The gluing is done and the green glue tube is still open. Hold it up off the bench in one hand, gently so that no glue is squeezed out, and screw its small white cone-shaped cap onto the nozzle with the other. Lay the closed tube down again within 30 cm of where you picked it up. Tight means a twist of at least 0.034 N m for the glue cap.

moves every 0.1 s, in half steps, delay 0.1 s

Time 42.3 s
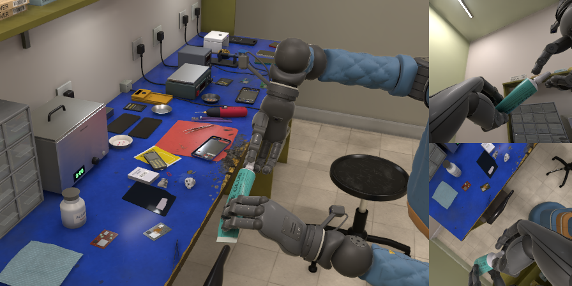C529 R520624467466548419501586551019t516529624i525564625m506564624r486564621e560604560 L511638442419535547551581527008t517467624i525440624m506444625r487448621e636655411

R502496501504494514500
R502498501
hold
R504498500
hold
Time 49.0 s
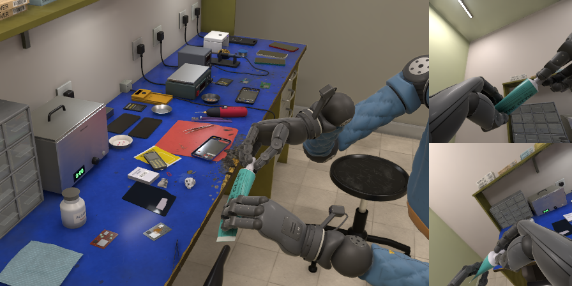C529 R521624467458539418412506548003t513538624i524554624m506560625r487551620e573658549 L511638442419535547552581527008t516467624i525440625m506443625r487447621e636654410

Rt501498500i500503500m500502500r500504500
Rt502491500i501510500m500507499r499512500
Rt502486500i502517500m500512498r498517500
Rt502482500i502519500m500518498r498520501
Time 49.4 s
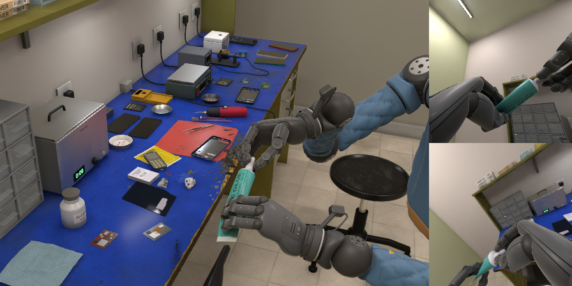C529 R520624467458539418412506548014t514533624i525561624m506565625r486560620e573658549 L511638442419535547551581527008t517467624i525440625m506444624r487448621e636654411

Rt502483500i502516501m500516500r499513501
Rm500508501r499511500
Lr500501500
hold
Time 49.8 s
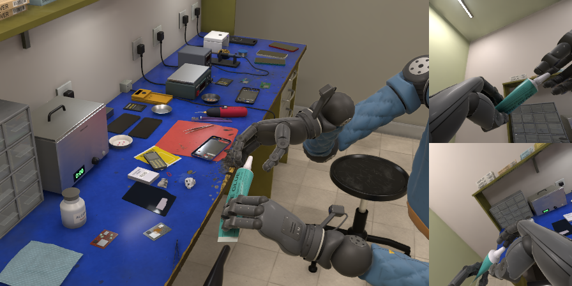C529 R520624467458539418412506548050t517514624i527580625m506582625r485578621e573658549 L511638442419535547551581527008t517467624i525440625m506444624r487448620e636654411

Rr500502500
hold
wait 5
R503496506
R508492515
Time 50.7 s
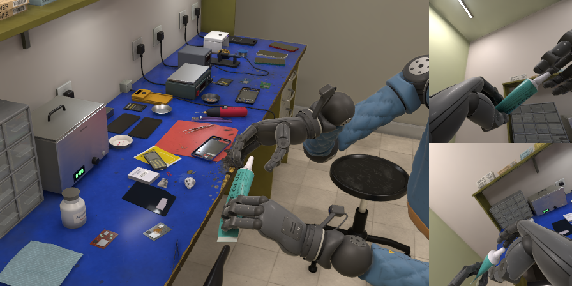C529 R520624467458539418412506548051t517513624i527580625m506581625r484581621e573658549 L511638442419535547551581527008t517467624i525440625m506444624r487448621e636654410

R510488528501498498500 L503498504
R510484544504494493500 L505502507497496501500
R505490555508490489500 L506510514493494501500
R497502557515484485500e485486549 L505518521490492502500
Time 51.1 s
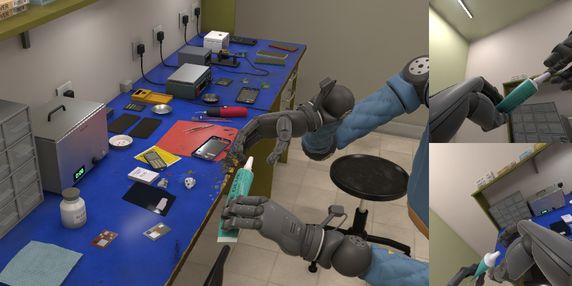C529 R522622474462542418411508545051t517513624i527580625m506581625r484581621e572658555 L511639443418536545551582527008t517467624i525440625m506444624r487448621e636655411

R490512553518478480500 L506524523489488503500
R482516547519478481500 L506524526489488503500
R478518536521478482500 L506524526489488503500
R477518526521476482500 L506524523489488503500
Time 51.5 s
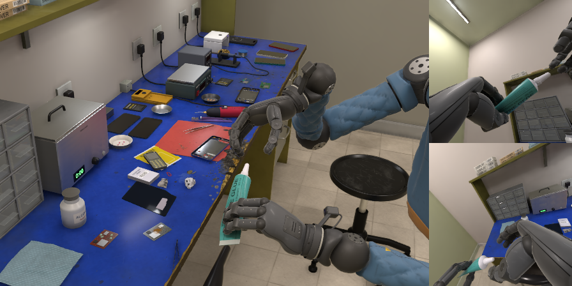C529 R519626485481557420407515533051t517513624i527580625m506581625r484581621e569654564 L511645448414538535547585524008t517467624i525440625m506444624r487448621e637660415

R476520519520478484500 L505524525489490503500
R474522511522478484500 L505524525489490503500
R473522504523478487500 L506524526489488503500e500518530
R474522498524478488500 L507524524489488503500
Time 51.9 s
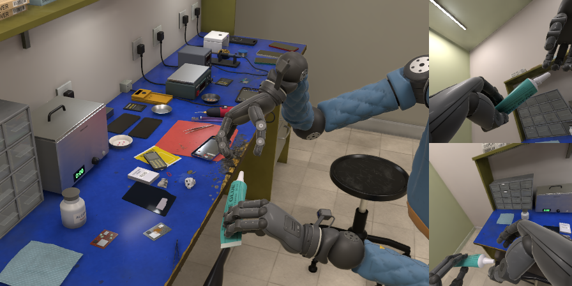C529 R515631489501569428405523521051t517513624i527580625m506581625r484581621e566649565 L511651453411538526544588521008t517467624i525440625m506444624r487448621e637665421

R477524492524478488500 L507524524487488502500
R477526488525478491500 L506526523487488502500
R480528482526478494500 L506526526489488503500
R485528481526478494500 L506526526489488503500
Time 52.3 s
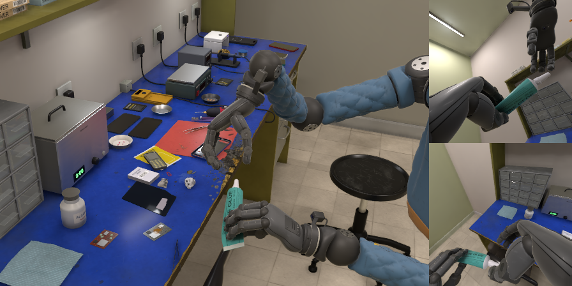C529 R509638488519581444405529509051t517513624i527580625m506581625r484581621e563641561 L512658458409538514540590516008t517467624i525440625m506444624r487448621e638668427

R489530478525478495500 L506524526489488503500
R492532477526480498500 L505526525487488502500
R496536478528480499500 L506526523487488502500
R501540480528478499500 L506526523489488503500e487494520
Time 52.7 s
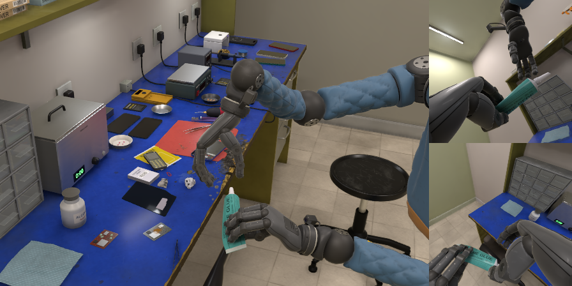C529 R506647484532590469405532497051t517513624i527580625m506581625r484581621e562631550 L512665464407537500536593511008t517467624i525440625m506444624r487448621e637672436

R505542482527480501500 L505526525489490503500e482486513
R508540486523484503500 L505520521489490503500e482484513
R510534490519486503500 L505516516492492502500e484486514
R510522494512490502500 L505510512495496502500t500490497m500502499e488488510
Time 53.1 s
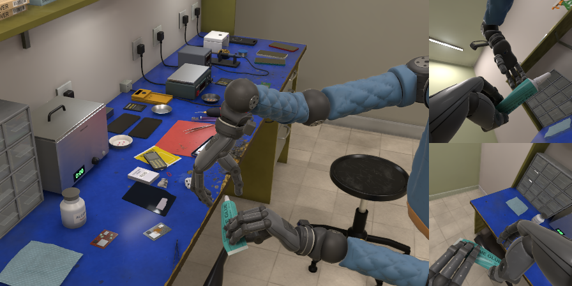C529 R507657481534594491406533490051t517513624i527580625m506581625r484581621e563629543 L513671468406534489533594506008t517467624i525440625m506444624r487448621e634669438

R506510497506496501500 L503504506497498501500e490492506
hold
R503498499
hold
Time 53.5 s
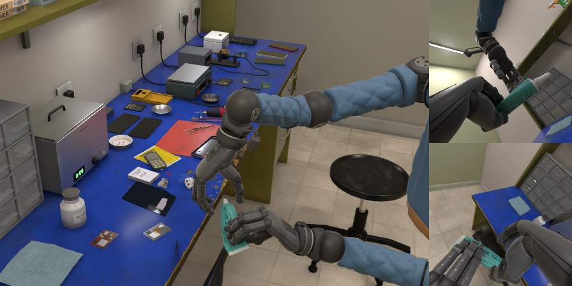C529 R507659480534594497407534488051t517513624i527580625m506581625r484581621e564629542 L513673469406533487533594505008t516467624i525440625m506444624r487448621e633668439

hold
hold
hold
L504498497
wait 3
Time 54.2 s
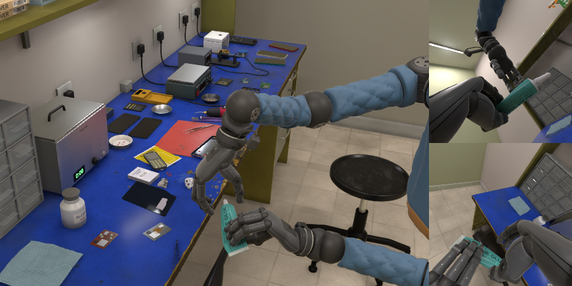C529 R507659480534594497406533488051t517513624i527580625m506581625r484581621e564629542 L513673469406533487533594505008t516467624i525440625m506444624r487448621e634669438

R504508502501498498500
R505518503501496498500
R511532501500496496500
R513538500499496493500
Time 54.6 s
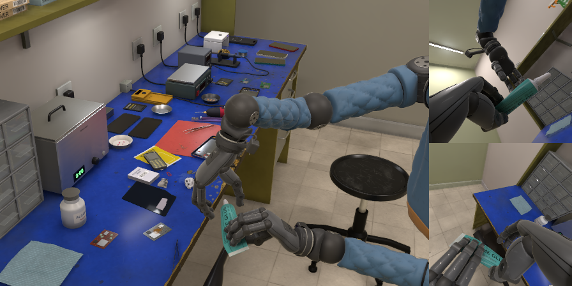C529 R508662481535594498407535487051t517513624i527580625m506581625r484581621e564630542 L513673469406533487533594505008t516467624i525440625m506444624r487448621e634669438

R513536500
R513524500501498498500
R513518500
R512512499 L503496499
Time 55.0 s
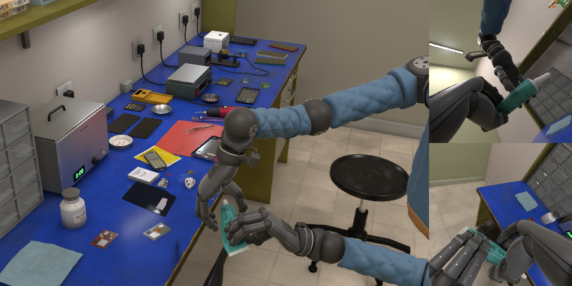C529 R510670481539592499409538485051t517513624i527580625m506581625r484581621e565635543 L513673469406533487533594505008t516467624i525440625m506444624r487448621e634669438

R507506499
hold
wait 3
Rt500505500i500495500m500495500r500495500
hold
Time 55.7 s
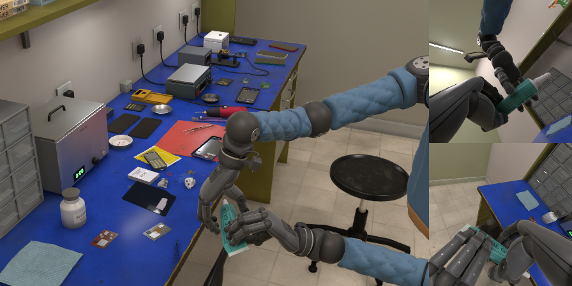C529 R511672480539592499409538485051t517513624i527580625m506581625r484581621e565636543 L513673469406533487533594505008t516467624i525440625m506444624r487448621e634668438

Rt500505500i499494500m500495500r500495500
Rt500504500i499494500m500495500r500495500
Rt500504500i500498500m500495500r500495500
Rt500504500m500495500r500495500
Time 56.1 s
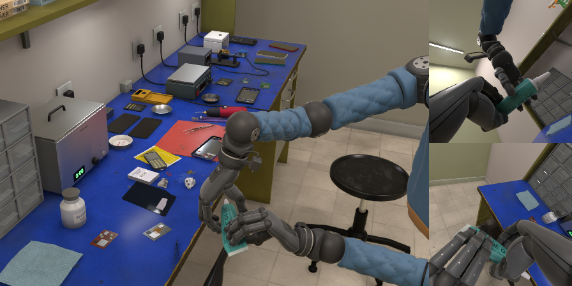C529 R511672480538592499409538485039t517518624i526574625m506574625r485574621e565636543 L513673469406533487533594505008t516467624i525440625m506444624r487448621e634669438

Rt500499500m500495500r500495500
Rm500495500r500495500
Rt500504499i500495499m500499499r500496500 Lt502490497
Rt500509499i499494499 L503496499500498500500
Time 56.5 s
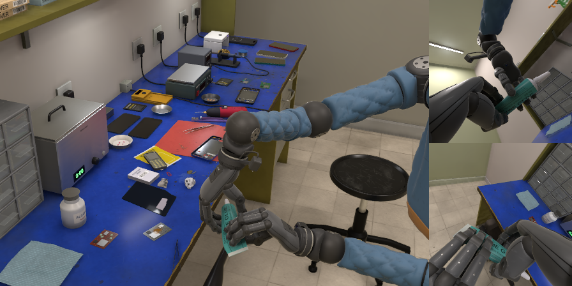C529 R511672480538592499409538485038t517518624i526575625m506570625r486568621e565636543 L513673469406533487533594505008t516467624i525440625m506444624r487447621e634669438

Rt501513498i499492499m500498499
Rt501511498m500497499r500499500
Ri499492498m500496499r500498499
hold
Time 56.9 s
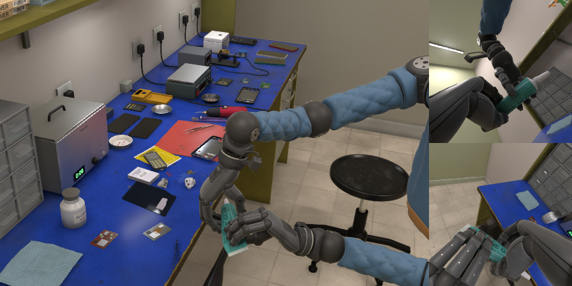C529 R511672480539592499409538485034t517521623i526573625m506570624r486567621e565636543 L513673469407533487533594505008t517466624i525440625m506444624r487447621e634669439

hold
Lt501495499i500503499m500501500r500501499
Lt500501500i500501500m500501500r500501500
Li500499500m500499500r500499500
Lt500501500i500498500m500498500r500498500
Lt500502500i500497500m500497500r500497500
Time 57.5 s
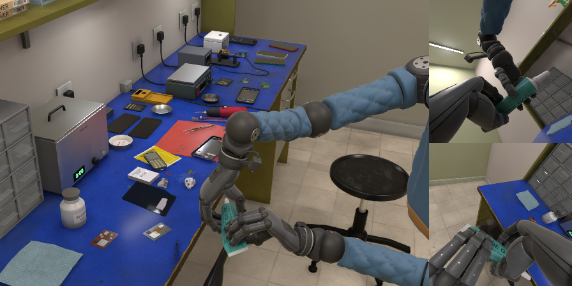C529 R511672480539592499409538485034t517520623i526573625m506570624r486566620e565636543 L513673469407533487533594505011t517468624i525439625m506443625r487447621e634669439

Lt500503500i500497500m500497500r500496500
Lt500508500i501492500m500490500r499492499
Lm500489500r499487500
Lr499488500
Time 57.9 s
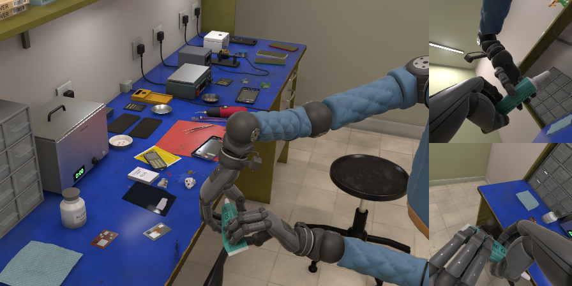C529 R511672480539592499409538485034t517520623i526573624m506569624r486566620e565636543 L513673469407533487533594505022t517473624i525433625m506436625r486441621e633669439

R504498502 Lm500496500r499491500
hold
hold
L506494501
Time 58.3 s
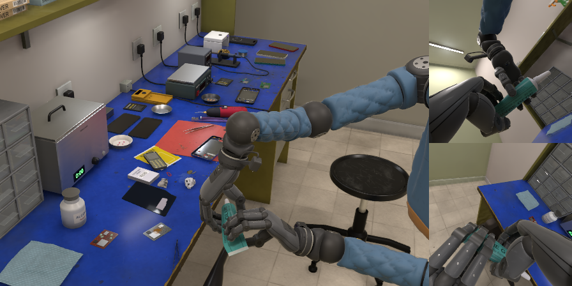C529 R511672481539592499409538485034t517520623i526573624m506569624r486566620e565636543 L513673469407533487533594505030t517476624i526430625m506430625r485430621e633669439

L513492500e501498489
L526488502e508500477
L541482504e516508470
R503496506 L549482506
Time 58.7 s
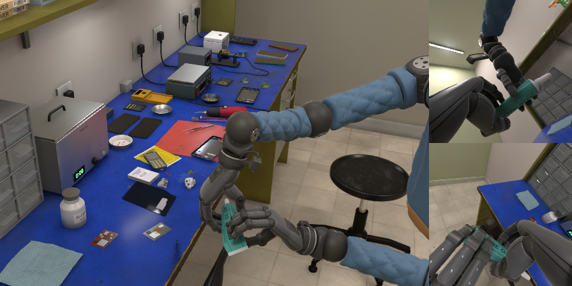C529 R511672481539592499409538485034t517520623i526573624m506569624r486566620e565636543 L517671470407533487533594505030t517476624i526430625m506430625r485430621e636670434

R500498516501502503500 L551480507
R498502533500502504500 L543482505
R498504555501502507500 L529488504
R494508579500504509500e494526574 L517492502
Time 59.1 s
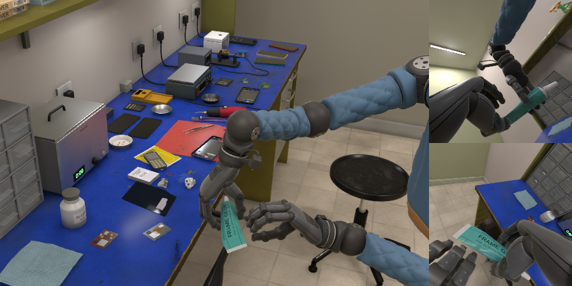C529 R510672486536593498408536486034t517520623i526573624m506569624r486566620e564640551 L526668471407533487533594505030t517476624i526430625m506430625r485430621e642674430

R492510591502506510500
R491510597502506510500
R491510597501506512500
R490510599501506512500
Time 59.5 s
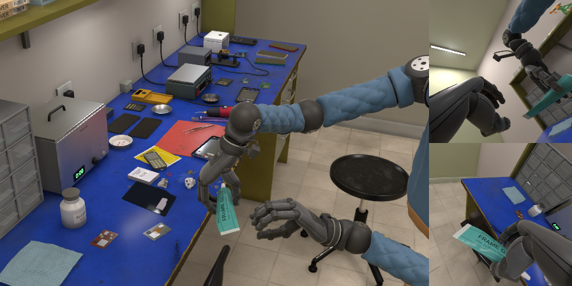C529 R507675506528596498404528490034t517520623i526573624m506569624r486566620e565646571 L527667471407533487533594505030t517476624i526430625m506430625r485430621e642674430

R491510597503506511500
R491510597503506511500
R491510597501506512500
R491510597501506512500e526498579
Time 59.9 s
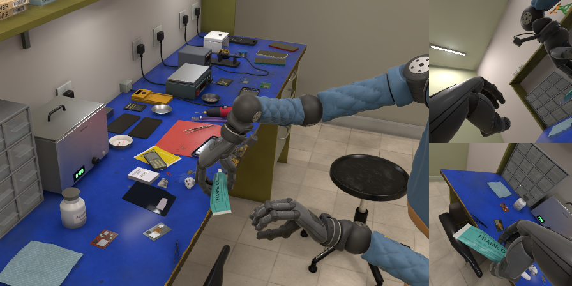C529 R504678528519598498402519495034t517520623i526573624m506569624r486566620e571649590 L527667471407533487533594505030t517476624i526430625m506430625r485430621e642674430

R491510597502506510500
R491510597502506510500
R491510597502506513500
R491510597502506513500
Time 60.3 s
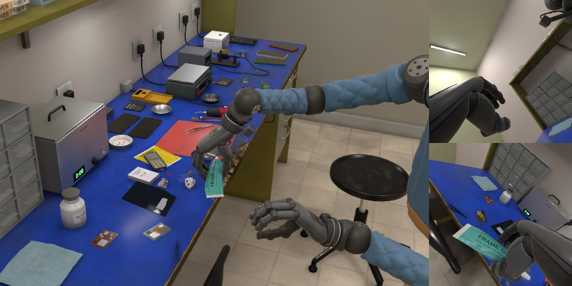C529 R501682550511599498401511500034t517520623i526573624m506569624r486566620e578648607 L527667471407533487533594505030t517476624i526430625m506430625r485430621e642674429

R491510597501506512500
R491512597501504512500
R492516596502504510500
R493532585502504508500
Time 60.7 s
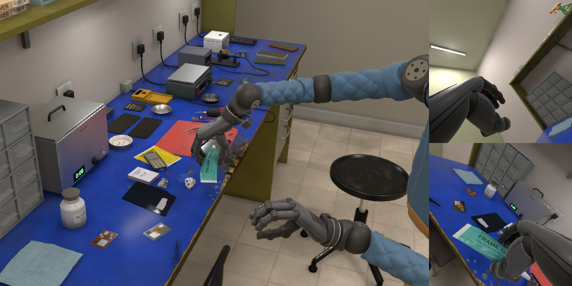C529 R499684570502600498400503503034t517520623i526573624m506569624r486566620e585645617 L527667471407533487533594505030t517476624i526430625m506430625r485430621e642674429

R494558562
R498570538
R500566516
R504552502
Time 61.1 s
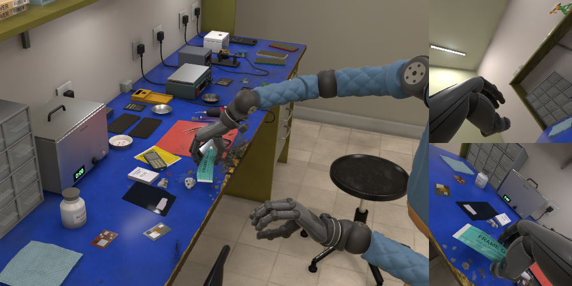C529 R497696584499600499400499505034t517520623i526573624m506569624r486566620e590644623 L527667471407533487533594505030t517476624i526430625m506430625r485430621e642674429

R504536497
R503522499
R503514499
R503508499
